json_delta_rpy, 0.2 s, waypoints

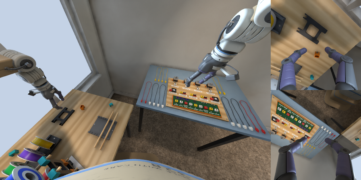R 417 -270 1107, 17 0 -99, -28 96 -5, 52, tips 0 -34 146, 0 34 147. L 416 498 904, -1 0 -100, 93 37 -1, 52, tips 0 34 146, 0 -34 147. Base. Camera 98 4 1400, 67 2 -74, 3 -100 0

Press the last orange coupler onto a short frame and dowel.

{"right": {"position": {"x": 0.0, "y": -0.1, "z": -0.1}, "rotation": {"roll": 0.0, "pitch": 0.1, "yaw": 0.0}, "thumb": {"thumb_x": 0.0, "thumb_y": 0.3, "thumb_z": 0.2}, "index": {"index_x": 0.0, "index_y": 0.4, "index_z": 0.1}}, "left": {"position": {"x": 19.7, "y": -44.6, "z": -20.5}, "rotation": {"roll": 0.0, "pitch": -0.4, "yaw": -6.4}, "thumb": {"thumb_x": 0.0, "thumb_y": -0.2, "thumb_z": -0.2}, "index": {"index_x": 0.0, "index_y": 0.1, "index_z": 0.1}}, "base": {"forward": 0.2, "left": -0.1, "turn_left": 0.0}}
